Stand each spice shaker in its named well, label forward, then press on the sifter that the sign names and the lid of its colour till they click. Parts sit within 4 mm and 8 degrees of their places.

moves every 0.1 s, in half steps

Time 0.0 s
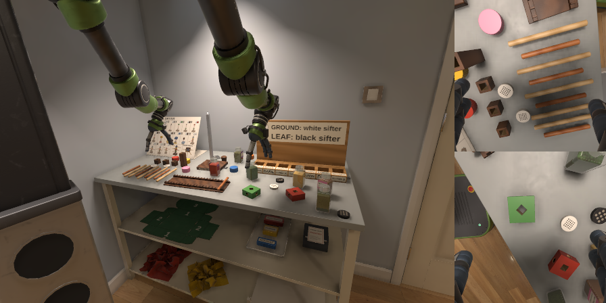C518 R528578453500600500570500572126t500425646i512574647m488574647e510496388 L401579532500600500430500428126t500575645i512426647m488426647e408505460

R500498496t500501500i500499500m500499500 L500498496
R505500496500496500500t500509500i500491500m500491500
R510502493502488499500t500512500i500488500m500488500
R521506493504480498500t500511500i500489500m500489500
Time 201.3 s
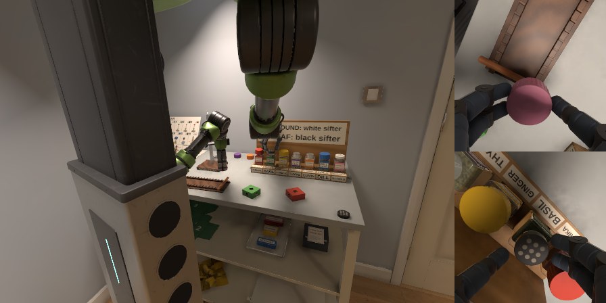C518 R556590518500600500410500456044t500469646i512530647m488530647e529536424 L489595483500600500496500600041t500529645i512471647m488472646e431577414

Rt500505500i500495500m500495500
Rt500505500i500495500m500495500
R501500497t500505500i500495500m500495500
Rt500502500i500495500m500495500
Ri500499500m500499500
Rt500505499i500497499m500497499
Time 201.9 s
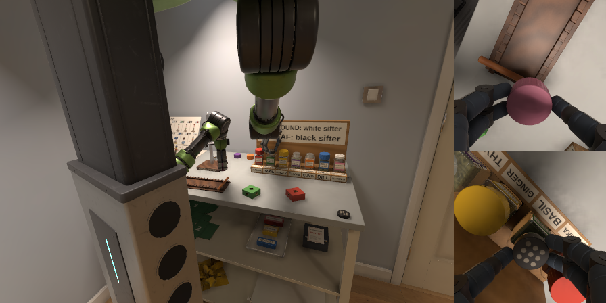C518 R556591518500600500410500456034t500473646i512525647m488524647e529536424 L489595483500600500496500600041t500529645i512471647m488472646e431577414

Rt500507498i500496499m500496499
Ri500495499
R501496497m500495499
R500486496
R500476496
R500476496
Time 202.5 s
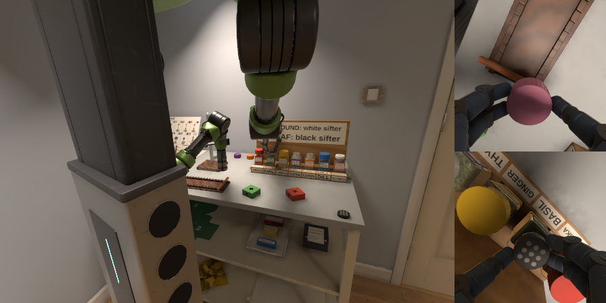C518 R556590518500600500410500456033t500474645i512525647m488524647e529536424 L489595483500600500496500600041t500529645i512471647m488472646e431577414

R499482498
hold
hold
hold
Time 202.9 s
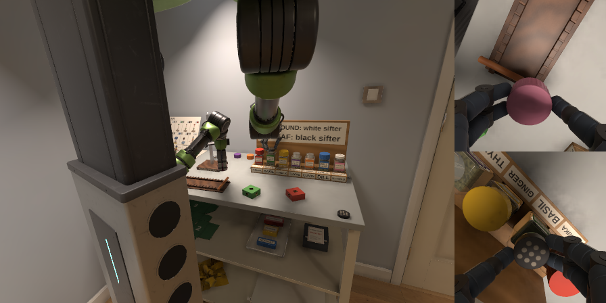C518 R556588518500600500410500456033t500474645i512525647m488524647e529536424 L489595483500600500496500600041t500529645i512471647m488472646e431577414

R498508496
R498520496t500504499i500496499m500496499
R498522496t500501500i500499500m500499500
Rt500499500i500501500m500501500
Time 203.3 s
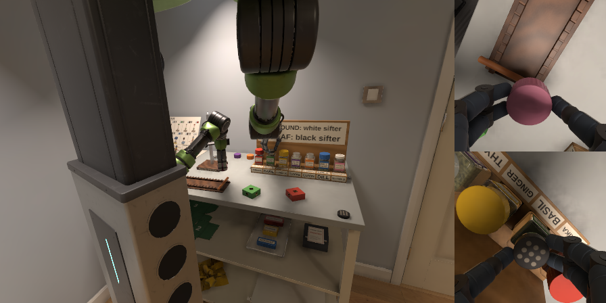C518 R556590518500600500410500456034t500474645i512525647m488524647e529536424 L489595483500600500496500600041t500529645i512471647m488472646e431577414

Rt500498500i500502500m500502500
R501496497t500497500i500504500m500504500
R501476497t500496500i500505500m500505500
R501454497t500495500i500505500m500506500
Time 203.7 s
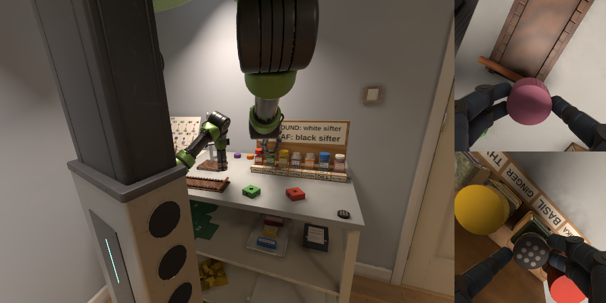C518 R556590518500600500410500456040t500471646i512529647m488528647e529536424 L489595483500600500496500600041t500529645i512471647m488472646e431577414

R501442497t500497500m500504500
R500448496t500497500i500503500m500503500
R500466496t500494500i500506500m500506500
hold
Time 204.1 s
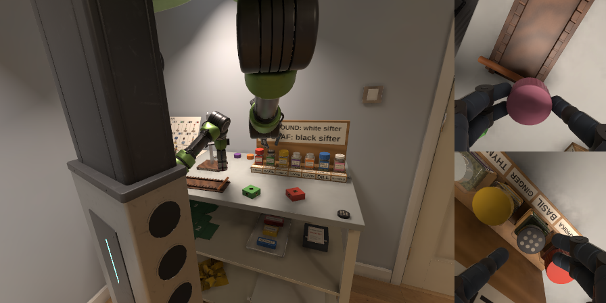C518 R556582518500600500410500456049t500466646i512533647m488533647e529535424 L489595483500600500496500600041t500529645i512471647m488472646e431577414

hold
Lm500505500
hold
hold
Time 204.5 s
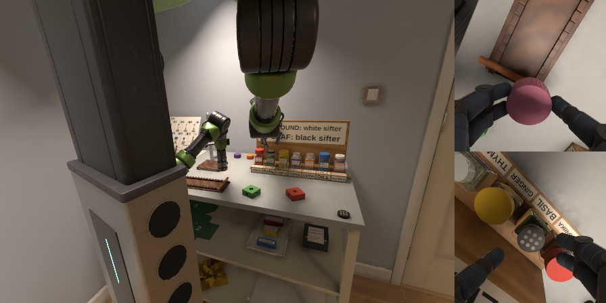C518 R556581518500600500410500456057t500462646i512537647m488537647e529535424 L489595483500600500496500600041t500529645i512471647m488471647e431577414

R498502496
R499506498
R499510498
R501510497
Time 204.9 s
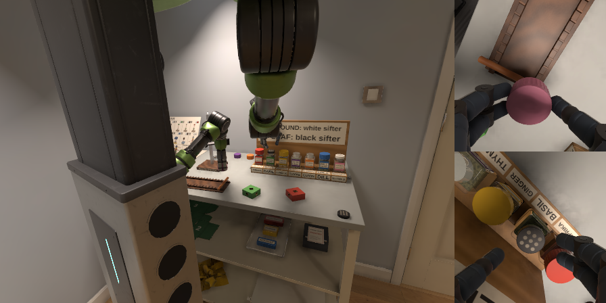C518 R556582518500600500410500456057t500462646i512537647m488537647e529535424 L489595483500600500496500600041t500529645i512471647m488471647e431577414

R501512497
R500514496
hold
hold
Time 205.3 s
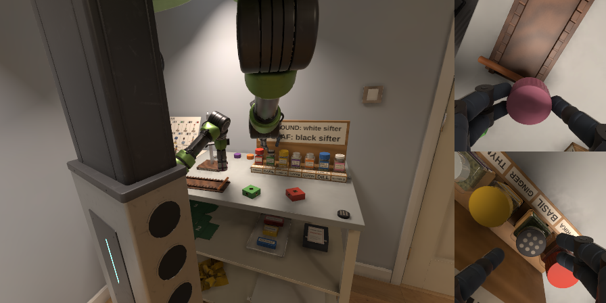C518 R556585518500600500410500456057t500462646i512537647m488537647e529536424 L489595483500600500496500600041t500529645i512471647m488471647e431577414

hold
hold
R501494497 L499494498
R501482497e502480504 L499484498e503486503
R501466497e502462504 L499466498e503468503
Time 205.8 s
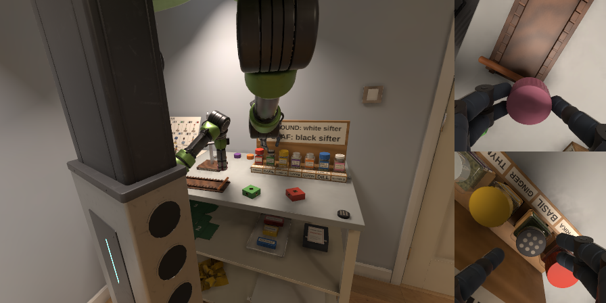C518 R556584518500600500410500456057t500462646i512537647m488537647e529535424 L489594483500600500496500600041t500529645i512471647m488471647e432577414

R501446497e502448504 L500448496e503452503
R500436496e501442502 L500436496e507446506
R500434496e501442502 L500434496e507446506
R498438496e501442502 L501438497e507446506
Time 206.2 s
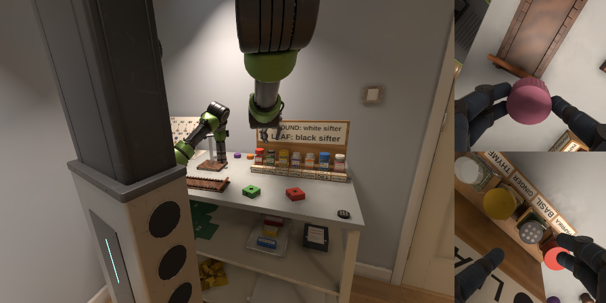C518 R556573518500600500410500456057t500462646i512537647m488537647e529527424 L489584483500600500496500600041t500529645i512471647m488471647e432568415

R498444496e501442502 L501442497e504446505
R499446498e501442502 L501446497e503446503
R501446497e501442502 L499448498e503446501
R500450496e501444502 L499452498e500446500
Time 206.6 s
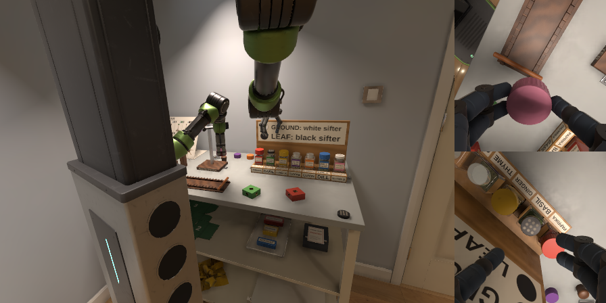C518 R556565518500600500410500456057t500462646i512537647m488537647e529518424 L489575483500600500496500600041t500529645i512471647m488471647e432559415

R500462496e501448502 L499462498e497450499
hold
hold
hold
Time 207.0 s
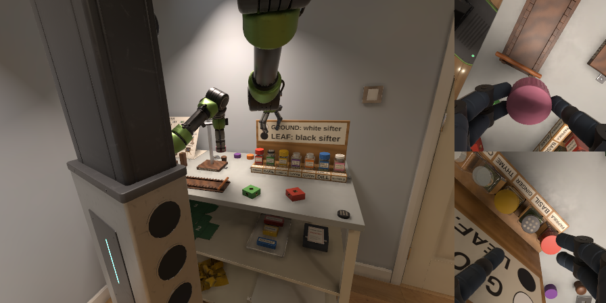C518 R556561518500600500410500456057t500462646i512537647m488537647e529512424 L489571483500600500496500600041t500529645i512471647m488471647e431553414

R501496497
hold
hold
hold
B500498501
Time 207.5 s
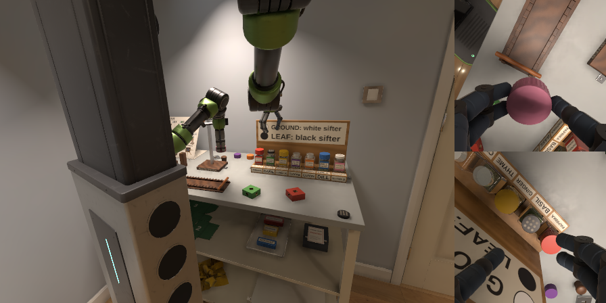C518 R556561518500600500410500456057t500462646i512537647m488537647e529512424 L489571483500600500496500600041t500529645i512471647m488471647e431553414

B499494504
B498488507
B497482511
B496475514
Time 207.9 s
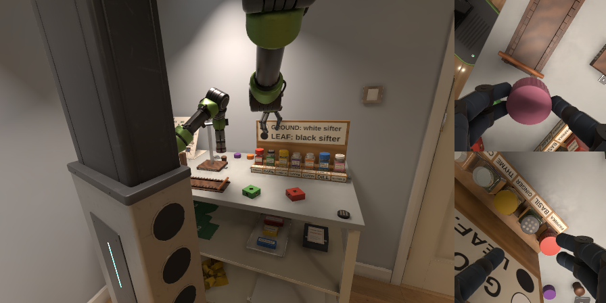C518 R556561517500600500411500454057t500462646i512537647m488537647e531512422 L489572481500600500494500600041t500529645i512471647m488471647e433553410

B495469518
B494464522
B494459525
B493454528
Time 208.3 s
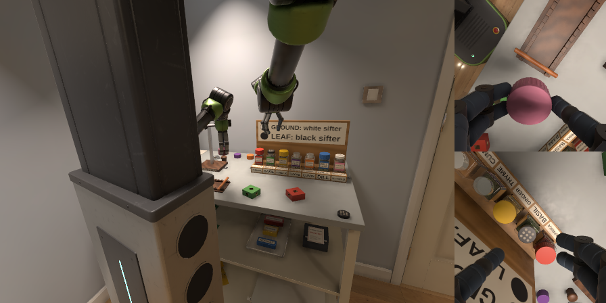C518 R556561511500600500414500449057t500462646i512537647m488537647e537512415 L492571471500600500488500599041t500529645i512471647m488471647e440553398

B493449530
B492445533
B492441536
B491437538
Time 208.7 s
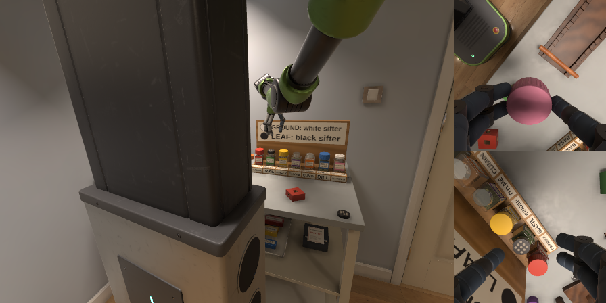C518 R558561503500600500419500441057t500462646i512537647m488537647e548512406 L498571457500600500479500598041t500529645i512471647m488471647e453553379

B491433540
B490430542
B490428544
B490426544
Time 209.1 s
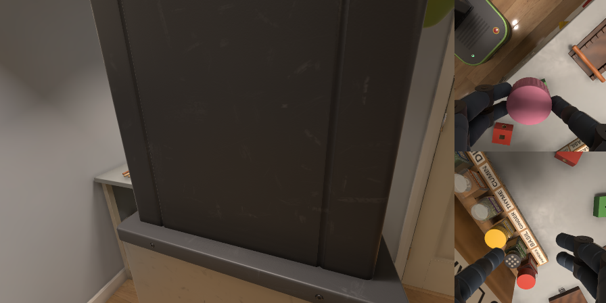C518 R561561492500600500427500432057t500462646i512537647m488537647e562512395 L507571440500600500467500595041t500529645i512471647m488471647e471553357

B490424545
B490423546
B490422547
B490422547
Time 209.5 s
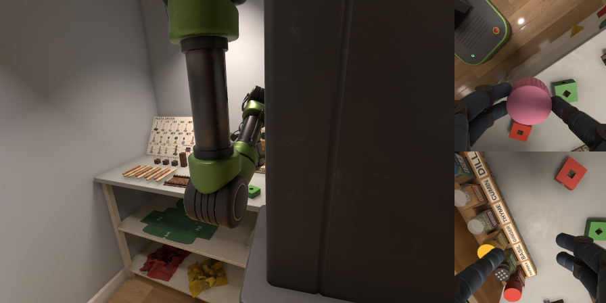C518 R566561481500600500436500423057t500462646i512537647m488537647e580512385 L519571422500600500455500589041t500529645i512471647m488471647e495553335

B490422547
B490423546
B490425546
B490427545
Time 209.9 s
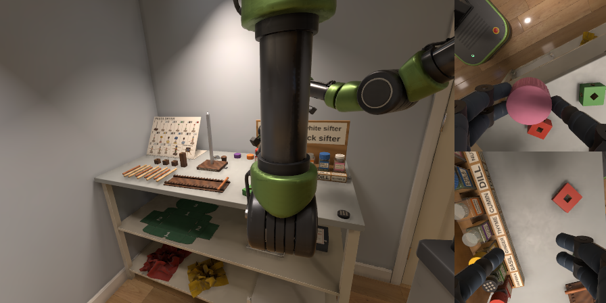C518 R572561470500600500447500415057t500462646i512537647m488537647e599512377 L534571406500600500444500583041t500529645i512471647m488471647e521553317

B491428543
B491430541
B491434540
B491438538
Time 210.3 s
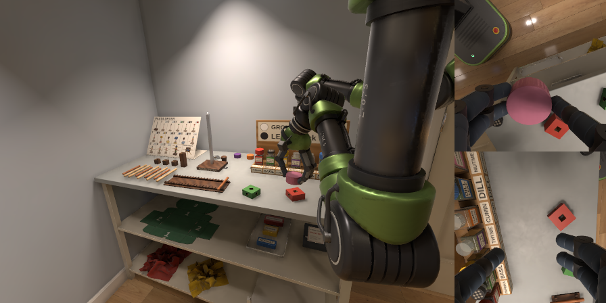C518 R579561462500600500457500410057t500462646i512537647m488537647e617512372 L549571393500600500434500575041t500529645i512471647m488471647e547553303

B492441535
B492445533
B493450530
B493455527
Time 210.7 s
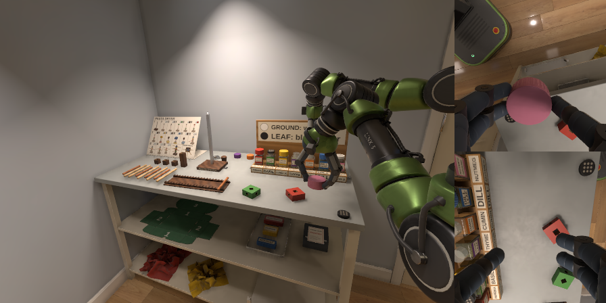C518 R585561456500600500466500406057t500462646i512537647m488537647e631512370 L562571384500600500427500569041t500529645i512471647m488471647e568553295

B494460524
B494466521
B496471518
B496477514
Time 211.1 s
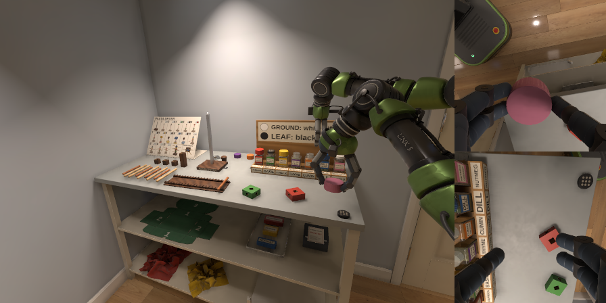C518 R590561452500600500472500404057t500462646i512537647m488537647e641512369 L570571379500600500423500564041t500529645i512471647m488471647e582553290

B497482511
B498489507
B500494503
B501497503
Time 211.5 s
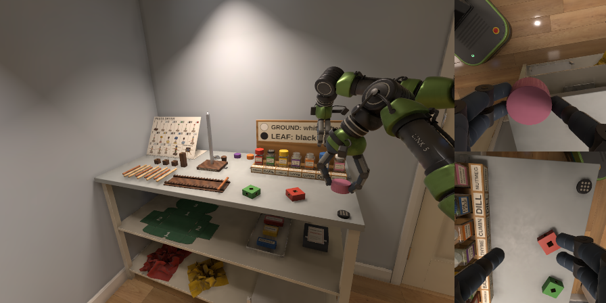C518 R592561451500600500474500403057t500462646i512537647m488537647e644512369 L574571378500600500422500562041t500529645i512471647m488471647e588553289

B504493507
B509487515
B514479521
B518473528
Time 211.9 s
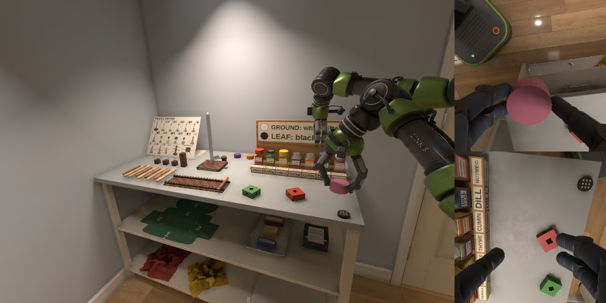C518 R588561452500600501478501402057t500462646i512537647m488537647e645512373 L573571378500600500420500559041t500529645i512471647m488471647e592553291

B522467534
B526462540
B530457545
B533453550
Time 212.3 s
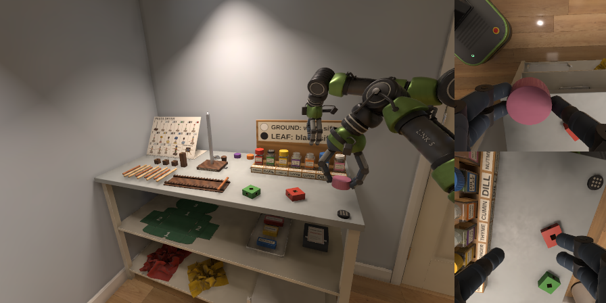C518 R585561457500600500487500401057t500462646i512537647m488537647e648512385 L577571383500600500415500552041t500529645i512471647m488471647e604553298

B536449555
B538446558
L504498500 B540443561
B542441563
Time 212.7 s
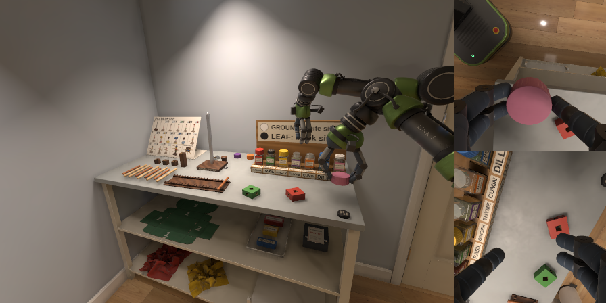C518 R576561464500600500503500400057t500462646i512537647m488537647e650512404 L579571389500600500407500538041t500529645i512471647m488471647e620553310

B544439566
B545438567
B545438567
B544439566
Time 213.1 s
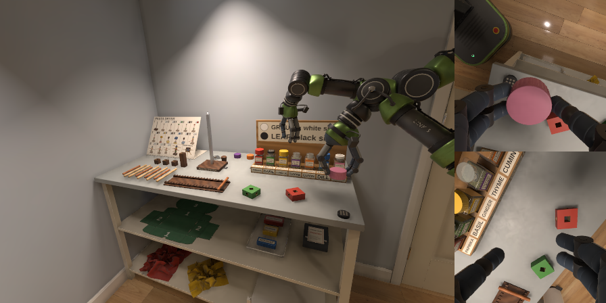C518 R563561471500600500524500403057t500462646i512537647m488537647e648512425 L582571399500600500402500517041t500529645i512471647m488471647e637553328

B544440565
B542441564
B541443561
B538446558
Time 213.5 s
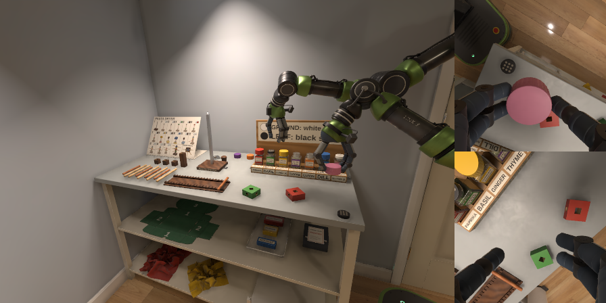C518 R550561475500600500541500409057t500462646i512537647m488537647e643512445 L582571407500600500400500499041t500529645i512471647m488471647e649553347

B536449554
B532453550
B529458545
B526463540
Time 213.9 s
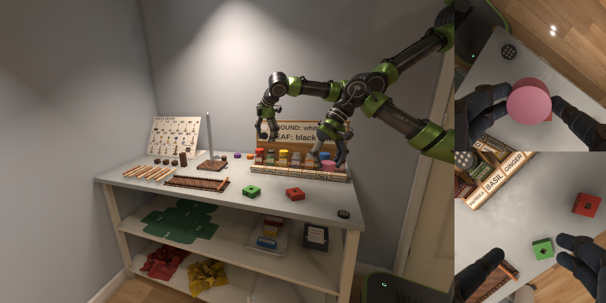C518 R540561477500600500554500416057t500462646i512537647m488537647e636512460 L582571414500600500401500485041t500529645i512471647m488471647e657553364

B522468534
B517474528
B513480521
B509486514
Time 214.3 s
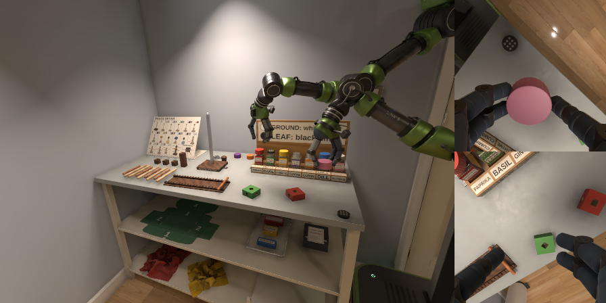C518 R533561477500600500561500420057t500462646i512537647m488537647e631512468 L580571418500600500403500476041t500529645i512471647m488471647e660553374

B505493507
hold
hold
hold
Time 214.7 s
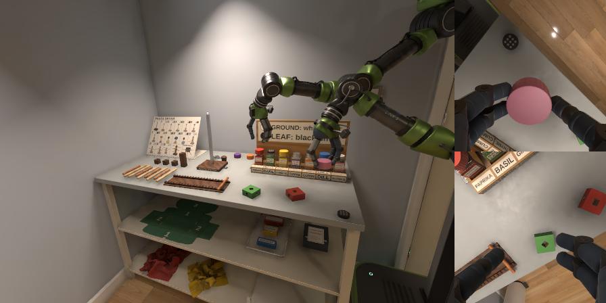C518 R533561476500600500562500421057t500462646i512537647m488537647e630512469 L580571418500600500403500475041t500529645i512471647m488471647e660553376

hold
hold
R506498504
R518492507
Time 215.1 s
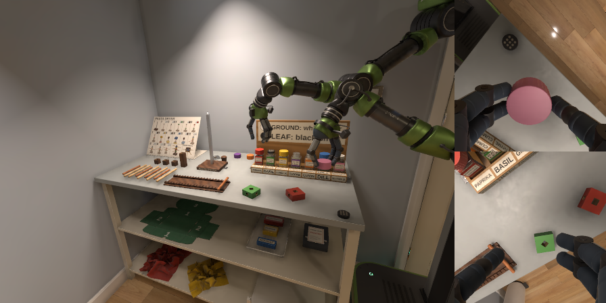C518 R532561476500600500562500421057t500462646i512537647m488537647e630512469 L580571418500600500403500475041t500529645i512471647m488471647e660553376

R535486511
R558476522501500502500
R579468531503500501500
R601460541
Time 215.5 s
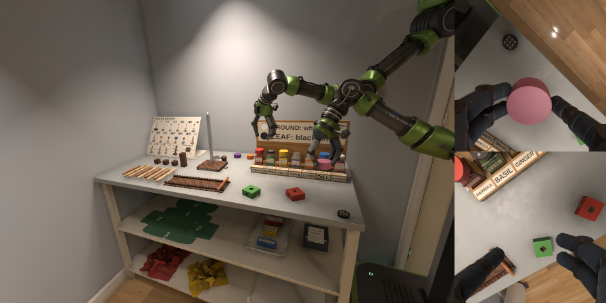C518 R540558479499600501562501421057t500462646i512537647m488537647e636520471 L580571418500600500403500475041t500529645i512471647m488471647e660553376

R615454547503502501500
R624452552503502501500
R627452555503502501500
R629452554504500500500
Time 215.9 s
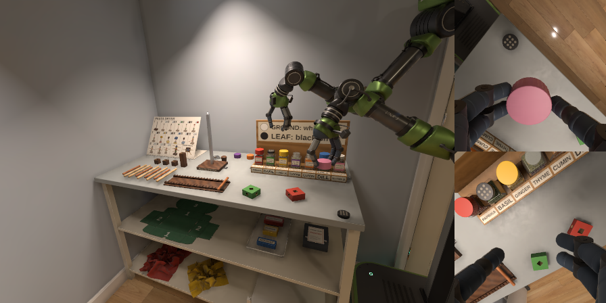C518 R559551487498600502561503421057t500462646i512537647m488537647e649533474 L580571418500600500403500475041t500529645i512471647m488471647e660553376

R628454557504500500500
R628456561503500501500
R627460564503502501500
R624466572
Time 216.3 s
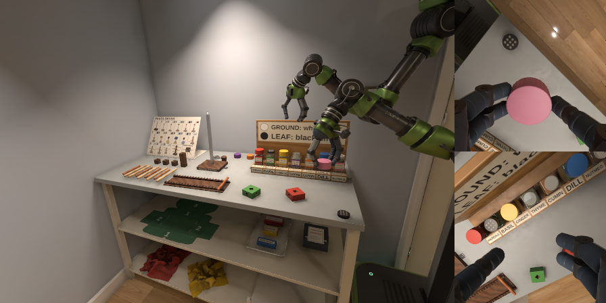C518 R577544495496600504561505421057t500462646i512537647m488537647e661541478 L580571418500600500403500475041t500529645i512471647m488471647e660553376

R621474575503502501500
R616486584
R612498590500500500500
R602516597497500499500
